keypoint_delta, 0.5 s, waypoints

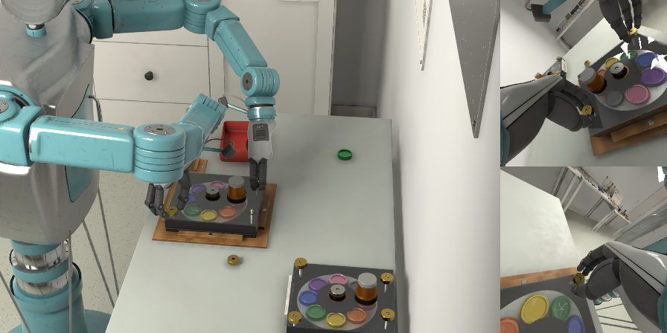R -177 1090 1422, 0 100 0, -82 0 -57, 27, tips 14 26 124, 24 67 125, 7 69 126. L 8 1092 1527, 0 100 1, -7 -1 100, 16, tips 15 -31 124, 24 -63 125, 7 -63 125. Base. Camera 1150, 0 57 82, 100 1 0

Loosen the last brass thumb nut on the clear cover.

R499499501514501466489501531t500500500i500500500m500500500 L500500500487500478511499521t501486496i499506498m499507498 B500500500
